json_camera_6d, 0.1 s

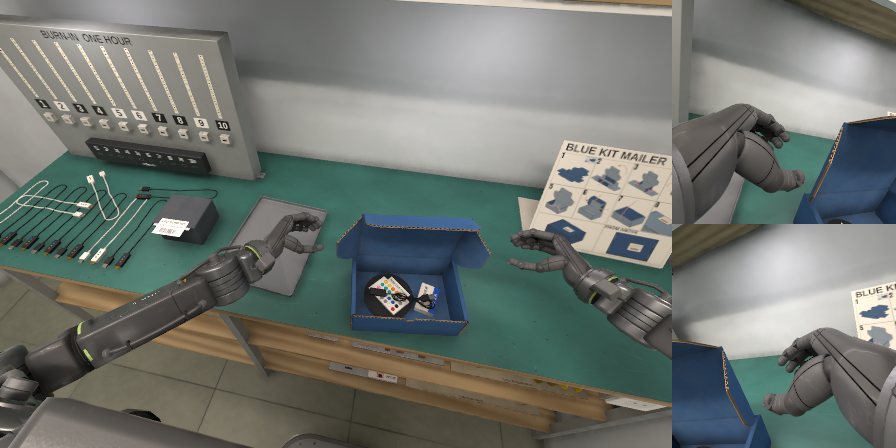R 353 51 594, -78 0 63, 33 -85 40, 37, tips 13 14 104, 18 64 105, 3 64 105, -11 65 102, -23 66 92. L -37 23 619, 86 14 48, 9 90 -43, 38, tips 13 -14 104, 18 -65 105, 4 -65 105, -10 -65 102, -23 -67 92. Base. Head 12 50. Camera 1477, 0 -64 -77
{"right": {"position": [0.353, 0.051, 0.594], "rotation": [-0.536, -0.522, -0.664, 0.331, -0.853, 0.404], "gripper": 0.037, "thumb": [0.013, 0.014, 0.104], "index": [0.018, 0.064, 0.105], "middle": [0.003, 0.064, 0.105], "ring": [-0.011, 0.065, 0.102], "little": [-0.023, 0.066, 0.092]}, "left": {"position": [-0.037, 0.023, 0.619], "rotation": [0.495, -0.414, -0.763, 0.093, 0.899, -0.428], "gripper": 0.038, "thumb": [0.013, -0.014, 0.104], "index": [0.018, -0.065, 0.105], "middle": [0.004, -0.065, 0.105], "ring": [-0.010, -0.065, 0.102], "little": [-0.023, -0.067, 0.092]}, "base": [0.000, 0.000, 0.000], "head": [0.208, 0.873]}

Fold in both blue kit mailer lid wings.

{"right": {"position": [0.351, 0.039, 0.604], "rotation": [-0.544, -0.391, -0.743, 0.139, -0.915, 0.380], "gripper": 0.039, "thumb": [0.013, 0.014, 0.104], "index": [0.018, 0.065, 0.105], "middle": [0.003, 0.065, 0.105], "ring": [-0.011, 0.066, 0.102], "little": [-0.023, 0.067, 0.092]}, "left": {"position": [-0.032, 0.011, 0.629], "rotation": [0.476, -0.292, -0.829, -0.082, 0.924, -0.373], "gripper": 0.040, "thumb": [0.013, -0.013, 0.104], "index": [0.018, -0.064, 0.105], "middle": [0.004, -0.066, 0.105], "ring": [-0.010, -0.066, 0.102], "little": [-0.023, -0.068, 0.092]}, "base": [0.000, 0.000, 0.000], "head": [0.208, 0.873]}
